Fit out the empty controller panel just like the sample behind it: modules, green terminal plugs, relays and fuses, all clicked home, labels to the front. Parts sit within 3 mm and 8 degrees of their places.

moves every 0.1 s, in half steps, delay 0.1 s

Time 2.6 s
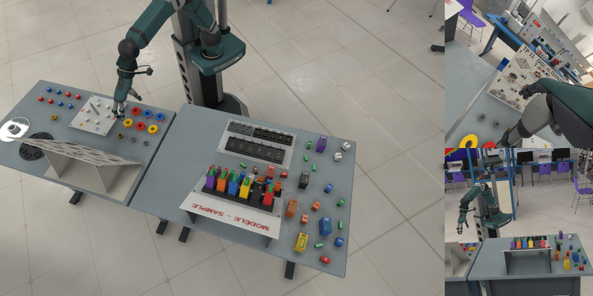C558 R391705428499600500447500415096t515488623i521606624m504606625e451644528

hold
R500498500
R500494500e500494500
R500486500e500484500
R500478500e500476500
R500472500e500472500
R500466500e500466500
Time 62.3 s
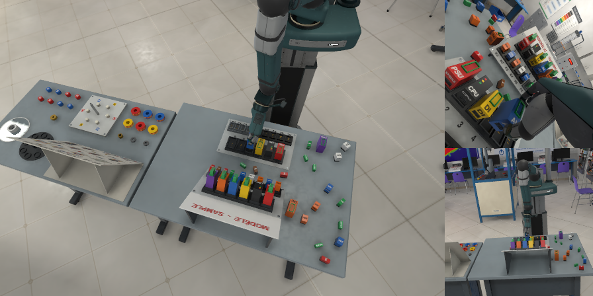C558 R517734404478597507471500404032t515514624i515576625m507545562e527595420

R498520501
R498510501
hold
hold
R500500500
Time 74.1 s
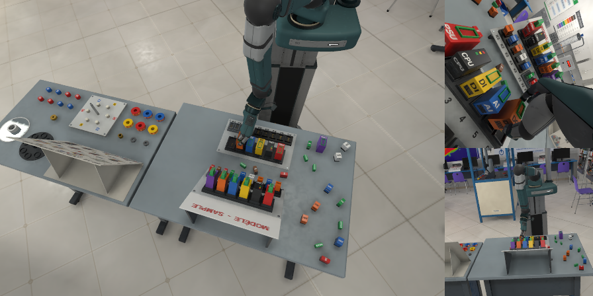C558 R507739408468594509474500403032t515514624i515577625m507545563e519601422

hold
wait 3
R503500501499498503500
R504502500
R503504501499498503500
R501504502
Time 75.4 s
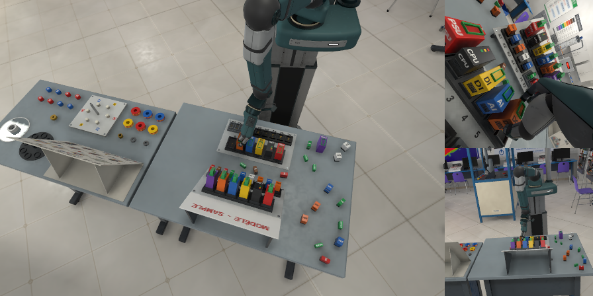C558 R507741408466594508476499403032t515514624i515577625m507545563e519604421

R502512499t502531493i504470492
R502524499t502533492i504468491
R504530498t503534491i505468490
R504536498
R505532498
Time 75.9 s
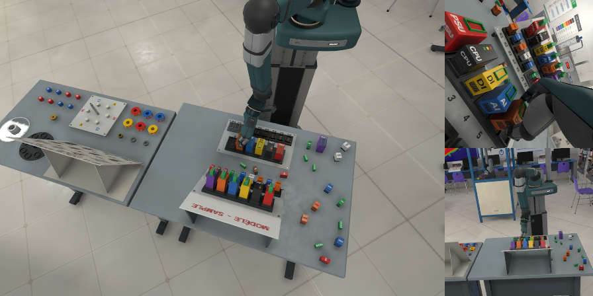C558 R507743408465594507475498403031t513515624i515577625m507545563e519606421

R504522498502498499500
R504510498
R501496497
R503496497
hold
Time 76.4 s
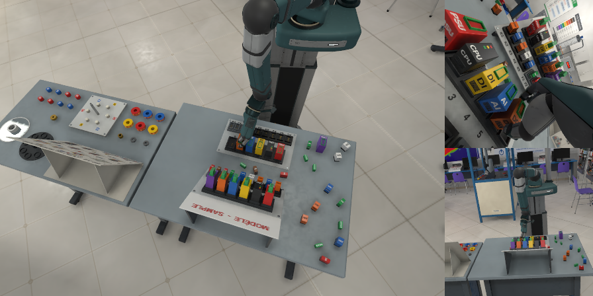C558 R506743408466594508475499403031t516514624i517577625m507545563e518606421

R504498498500500500500
hold
R504500498t501526495i501475494
Rt500509499i500491499
R504498498t500499500i500501500
R504496498t500497500i501503500
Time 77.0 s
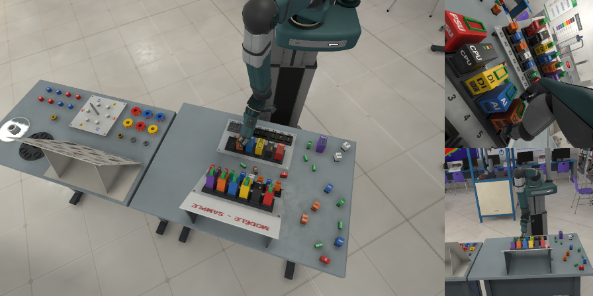C558 R507743408466594507475499403033t515514624i517578625m507545563e518606421

R504494498t500495500i501505500
R504484498t500491500i499510500m500499505
R506474499499500498500t500494500i498507500m500500506
R522464501495504494500t500497500m500500506
R541458499490510487500i499500500m500500505
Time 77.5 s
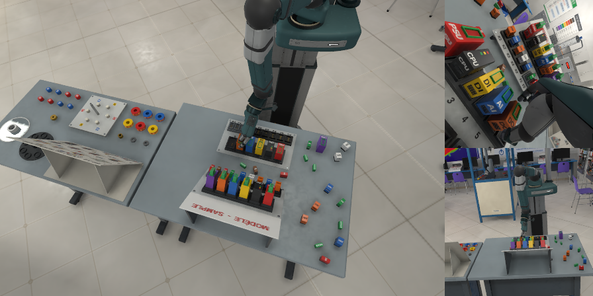C558 R508739408467594507475498403046t515505624i516588625m507545568e520603421

R572464498485514481500t500501500m500499505
R598474497482512475500
R616482498481508473500
R622490497483504473500
R625496496485500472500
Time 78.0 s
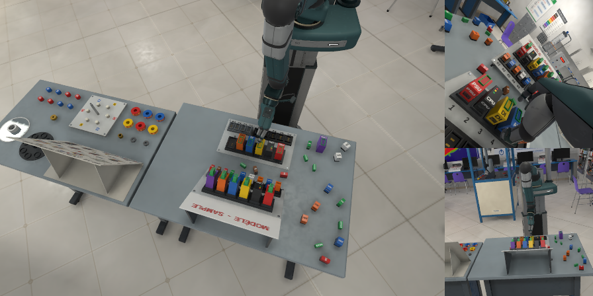C558 R531731407486599495465491407045t515506624i515587625m507544574e531597416

R625498496488496473500
R627500495489492472500
R627502495491492471500
R627506495494492468500
R625510494496492467500
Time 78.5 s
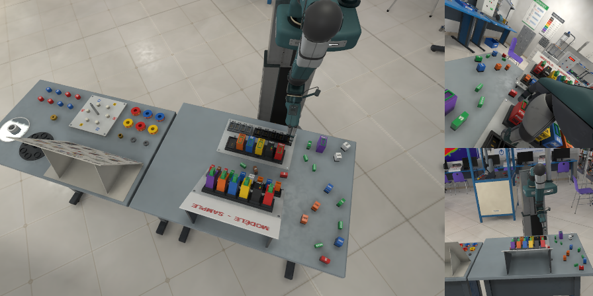C558 R564731406512598486467491406045t515506624i515587625m507544574e555602405

R616514494497494469500
R599518497499498470500
R579524495501502473500
R557528496502502479500
R536526497501500487500
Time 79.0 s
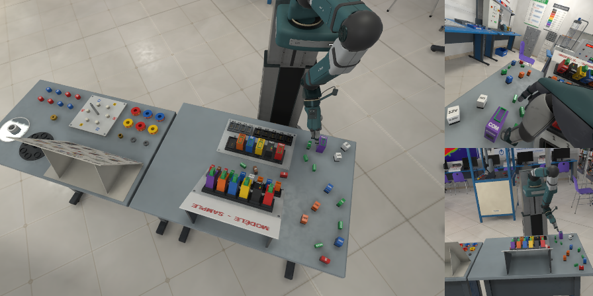C558 R591736405537592486467499406045t515506624i515587625m507544574e581609403

R522522499
R509516500
R504510498
hold
hold
